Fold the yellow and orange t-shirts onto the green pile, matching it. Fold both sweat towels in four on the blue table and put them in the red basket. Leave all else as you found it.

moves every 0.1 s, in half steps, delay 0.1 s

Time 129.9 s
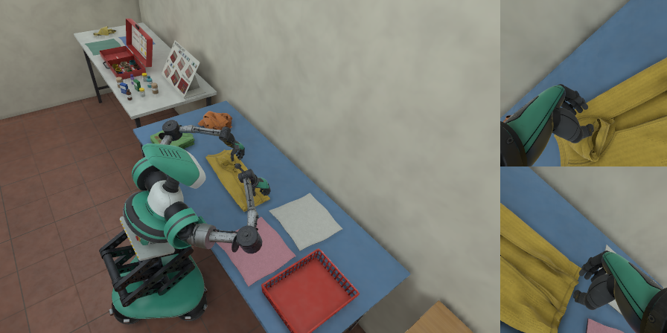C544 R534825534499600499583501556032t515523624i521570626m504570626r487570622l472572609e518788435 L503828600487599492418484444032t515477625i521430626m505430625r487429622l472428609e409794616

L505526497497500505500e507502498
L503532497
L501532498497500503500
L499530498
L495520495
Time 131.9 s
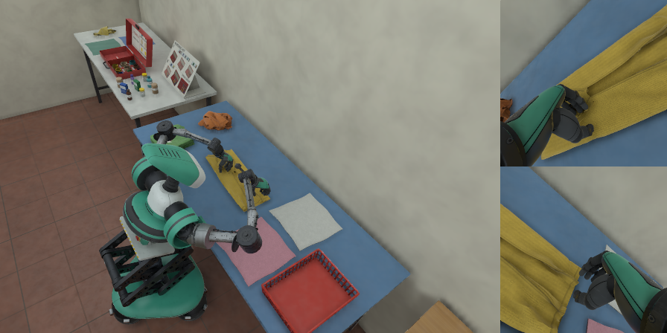C544 R534825534499600499583501556032t515523624i521570626m504570626r487570622l472572609e518787435 L483838584482598488419479445032t515477625i521430626m505430625r487429622l472428609e397797619

L484488492501500498500
L488486497503500497500
L492484500503500495500
L493480502503500495500
L495476503503500495500
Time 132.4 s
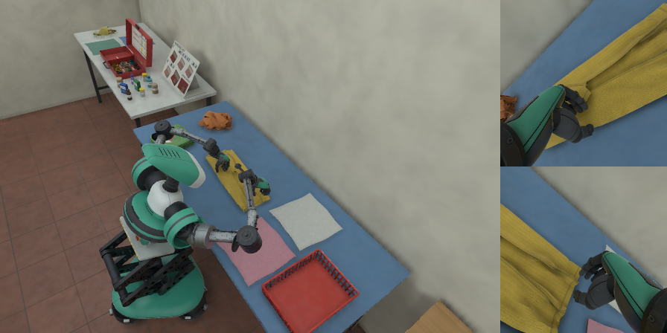C544 R534825534499600499583501556032t515523624i521570626m504570626r487570622l472572609e518787435 L480835583485598490419482445032t515477625i521430626m505430625r487429622l472428609e394796619

L496474501503500497500
L496472501503500497500
L495470503503500495500
L495468503503500495500
L493468502503500497500
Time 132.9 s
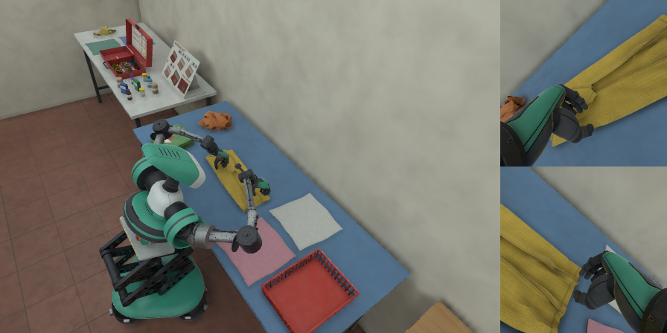C544 R534825534499600499583501556032t515523624i521570626m504570626r487570622l472572609e518787435 L479828584489599493418487444032t515477625i521430626m505430625r487429622l472428609e393794619

L496478501e494486498
L498490499501500498500
L500498500
L500500500
R499498498500498500500t500498500i500503500m500502500r500503500l500503500 L502500501500502500500t500502500i500498500m499498500r500498500l500497500
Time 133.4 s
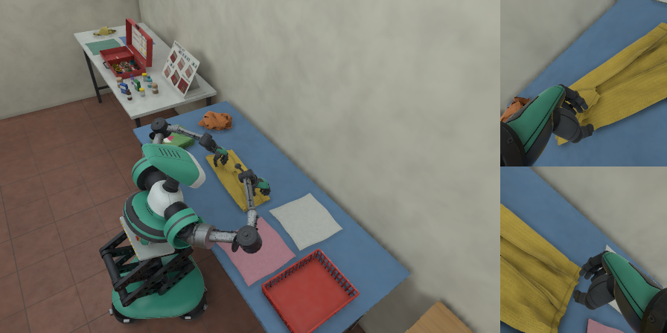C544 R534825534499600499583501556032t515523624i521570626m504570626r487570622l472572609e518787435 L479825584491599494418489444032t515477625i521430626m505430625r487429622l472428609e392793619

R496498493500492500500t500497500m500503500 L514498495500508500500t500503500i500497500m499497500r500497500l500496500
R493500488500484500500 L527494491501516498500i500497500m500498500l500497500
R492500483500480500500l500501500 L536494489501520496500
R490500483500480500500 L537494487501522496500
R490498483502480501500 L537494487501520496500
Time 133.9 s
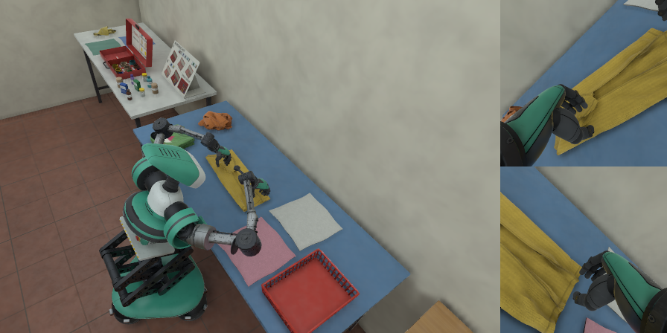C544 R532825531500600499576501565037t515521624i521573626m504573626r487573622l472575609e517790430 L485824583492600496412491453037t515479625i521427626m504427625r487427622l472424609e396793618

R490498485500478500500 L537494487501522496500
R488500484500478500500 L538496487501522496500
R488500484500478500500e490506477 L539496485501524496500
R488498484500476500500e489506472 L540496484499524496500
R488498484499474502500e490506477 L540496482499524496500
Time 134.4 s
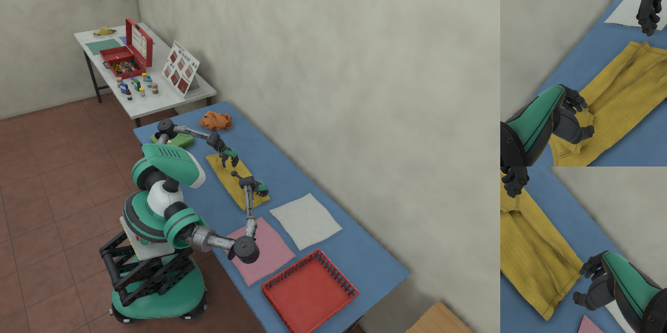C544 R530825527500600499563500578037t515521624i521573626m504573626r487573622l472575609e515792424 L494823579494600498404493472037t515480625i521427626m504427625r487426622l472424609e403793617

R488500484501474502500 L542498482501524496500
R489500487501474502500 L542498482502526494500
R489500487500474500500 L543500478502528494500
R489498489500472500500 L543500478499528496500
R489498489500472500500 L542500476499528496500
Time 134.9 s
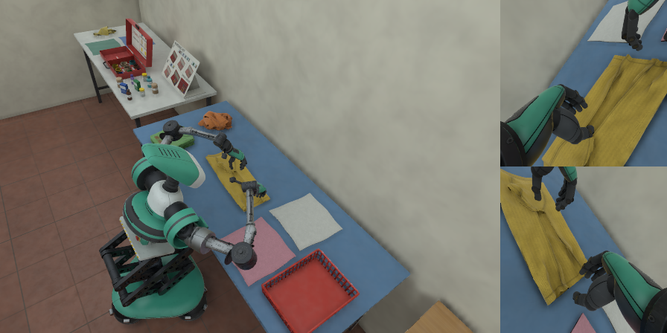C544 R527825524500600499543500590037t515521624i521573626m504573626r487573622l472575609e513795419 L506823574497600500400497495037t515480625i521427626m504427625r487426622l472424609e412794615

R489498489499472502500 L542498474502528494500e534504488
R490498489499472502500 L543500472501530496500e535500486
R490500491500470500500 L543500472501530498500
R491500494500470500500 L543502470498530499500
R489500493500470500500 L544504468498530499500
